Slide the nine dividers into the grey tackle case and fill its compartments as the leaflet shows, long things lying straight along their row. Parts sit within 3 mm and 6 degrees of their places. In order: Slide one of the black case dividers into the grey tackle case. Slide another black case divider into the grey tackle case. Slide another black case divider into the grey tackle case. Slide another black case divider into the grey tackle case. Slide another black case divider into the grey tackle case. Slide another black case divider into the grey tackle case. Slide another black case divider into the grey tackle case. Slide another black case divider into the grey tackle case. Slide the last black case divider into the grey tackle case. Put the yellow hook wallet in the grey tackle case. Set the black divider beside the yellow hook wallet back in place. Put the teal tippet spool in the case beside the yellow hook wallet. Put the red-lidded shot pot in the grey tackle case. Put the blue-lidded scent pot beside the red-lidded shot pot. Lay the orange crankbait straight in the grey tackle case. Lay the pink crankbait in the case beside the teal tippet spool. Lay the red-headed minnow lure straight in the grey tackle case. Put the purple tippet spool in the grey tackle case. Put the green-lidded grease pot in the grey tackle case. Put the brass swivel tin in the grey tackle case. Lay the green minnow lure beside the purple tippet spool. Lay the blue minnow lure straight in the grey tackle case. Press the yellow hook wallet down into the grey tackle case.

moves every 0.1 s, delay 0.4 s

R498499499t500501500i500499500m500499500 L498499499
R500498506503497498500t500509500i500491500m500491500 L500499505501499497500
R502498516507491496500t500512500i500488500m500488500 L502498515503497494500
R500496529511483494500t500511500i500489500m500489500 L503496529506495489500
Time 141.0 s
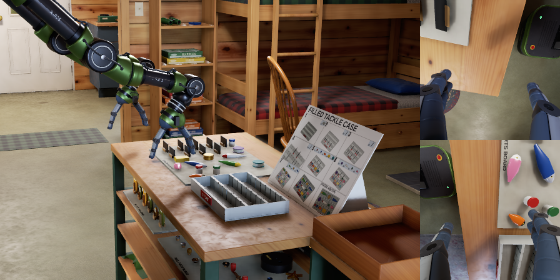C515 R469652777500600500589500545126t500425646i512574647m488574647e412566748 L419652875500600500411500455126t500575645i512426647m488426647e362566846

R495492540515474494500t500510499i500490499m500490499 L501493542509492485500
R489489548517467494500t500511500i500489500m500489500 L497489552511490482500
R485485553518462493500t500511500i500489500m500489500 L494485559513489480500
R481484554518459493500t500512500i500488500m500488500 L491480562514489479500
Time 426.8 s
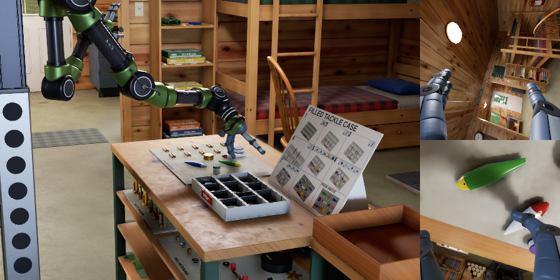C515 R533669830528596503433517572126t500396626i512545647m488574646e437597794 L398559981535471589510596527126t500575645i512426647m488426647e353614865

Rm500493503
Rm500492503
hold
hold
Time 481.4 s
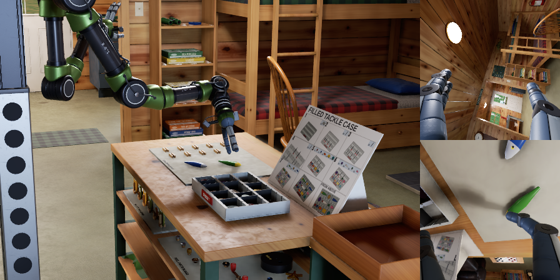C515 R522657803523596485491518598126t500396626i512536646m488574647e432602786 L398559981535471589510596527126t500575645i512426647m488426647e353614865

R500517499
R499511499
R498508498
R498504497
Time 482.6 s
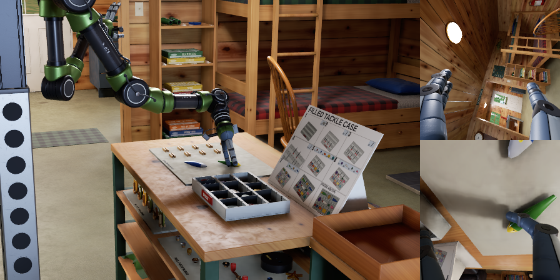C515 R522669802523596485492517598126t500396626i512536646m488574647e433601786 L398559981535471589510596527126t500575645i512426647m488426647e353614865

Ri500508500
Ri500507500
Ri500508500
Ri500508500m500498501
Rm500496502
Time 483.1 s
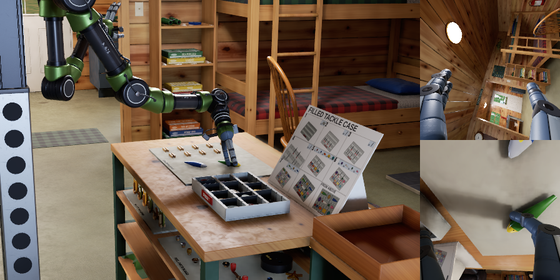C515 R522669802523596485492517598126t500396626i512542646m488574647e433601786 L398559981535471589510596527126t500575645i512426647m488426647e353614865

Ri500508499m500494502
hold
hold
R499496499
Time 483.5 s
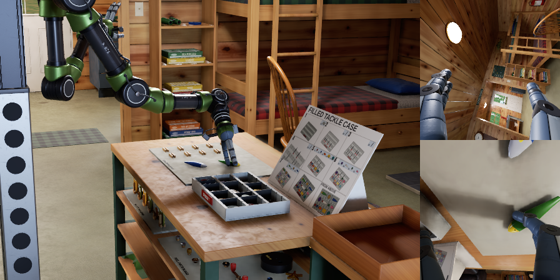C515 R522669802523596485492517598126t500396626i512547647m488576646e433601786 L398559981535471589510596527126t500575645i512426647m488426647e353614865

R499492499
R499486499
R499482499
R499476499
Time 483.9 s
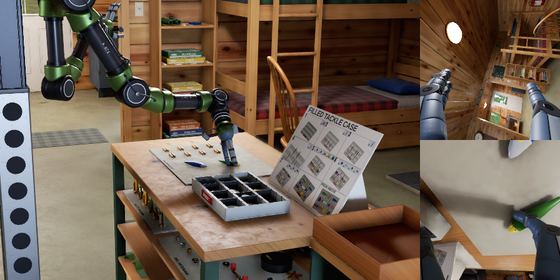C515 R522669802523596486492517598126t500396626i512548647m488576646e433601786 L398559981535471589510596527126t500575645i512426647m488426647e353614865

R498472499500502500500
R495474496500508500500
R490480491501515499500
R484486484503523496500
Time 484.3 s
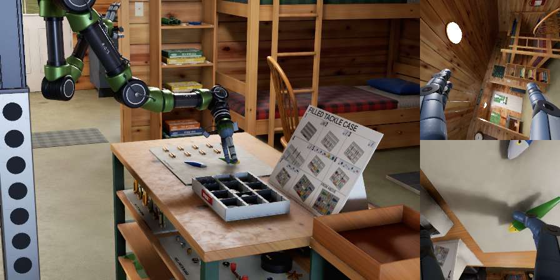C515 R521667802523596485492517598126t500396626i512548646m488576645e432602786 L398559981535471589510596527126t500575645i512426647m488426647e353614865

R477490478506529492500
R472491474511530485500
R470491471516530478500
R470491471520530475500
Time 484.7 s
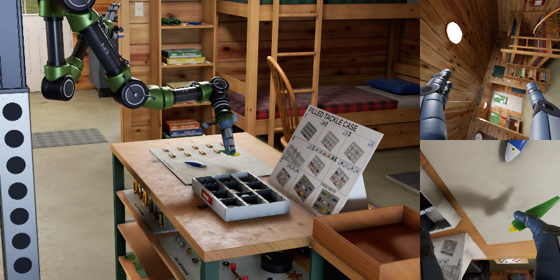C515 R520658801523596484498517599126t500396626i512549646m488576646e432602785 L398559981535471589510596527126t500575645i512426647m488426647e353614865

R472492471523532475500
R476492473526536477500
R479494475529541480500
R484494477533547483500
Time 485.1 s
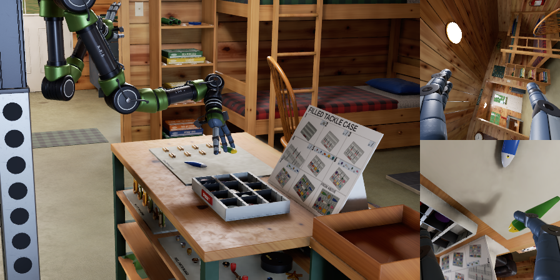C515 R513655794531594486531504595126t500396626i512549646m488576646e424607779 L398559981535471589510596527126t500575645i512426647m488426647e353614865

R487495478536553487500
R492495480538558493500
R495496481539562498500
R501497483538563505500
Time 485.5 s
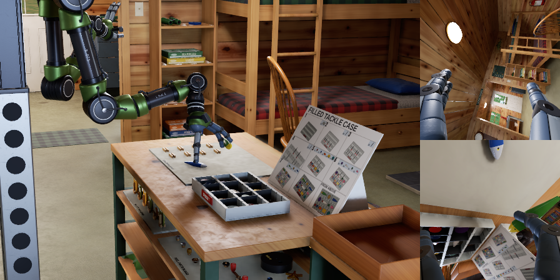C515 R505652786552585494560468573126t500396626i512549646m488576646e408612769 L398558981535471589510596527126t500575645i512426647m488426647e353614865

R505498485537562510500
R511498487534557516500
R515499488531553520500
R520500490526546524500
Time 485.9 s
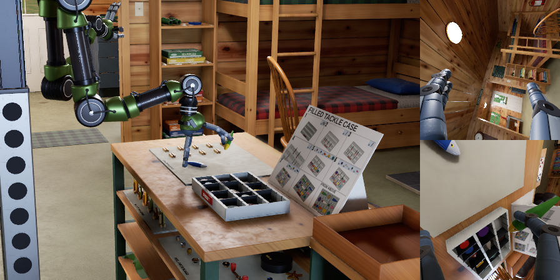C515 R502651780559581494580443518126t500396626i512549646m488576646e402613765 L398559981535471589510596527126t500575645i512426647m488426647e353614865

R524501491522541528500
R529502493517535532500
R533503494514531535500
R535503496511530536500
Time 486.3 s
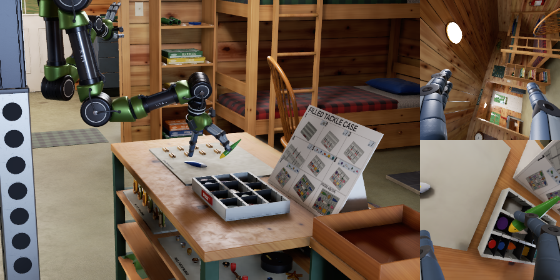C515 R505651775541591493568464436126t500396626i512549646m488576646e410612764 L398559981535471589510596527126t500575645i512426647m488426647e353614865

R537504497509530534500
R537504498508535525500
R538505499505541514500
R539507499502545505500
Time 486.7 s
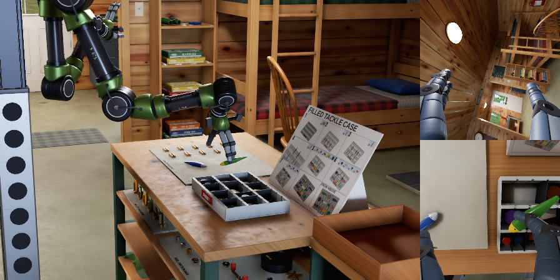C515 R513652773507600503540500408126t500396626i512549646m488576646e430606760 L398558981535471589510596527126t500575645i512426647m488426647e353614865

R539508501501545501500
R535508501500540499500
R528509501500532498500
R518508501499521498500
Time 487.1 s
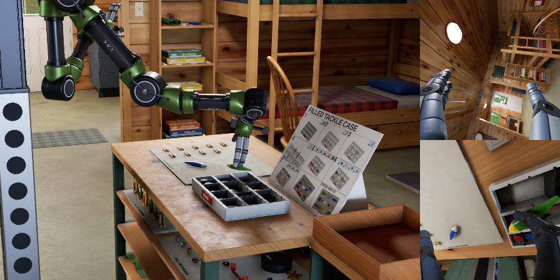C515 R525654772479596516500517401126t500396626i512549646m488576646e451593756 L398558981535471589510596527126t500575645i512426647m488426647e353614865

hold
R502502500
hold
hold
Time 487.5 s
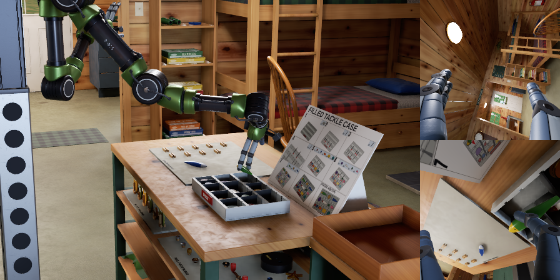C515 R537656773486596525456517412126t500396626i512549646m488576646e453592755 L398558981535471589510596527126t500575645i512426647m488426647e353614865

hold
hold
R499499501
hold
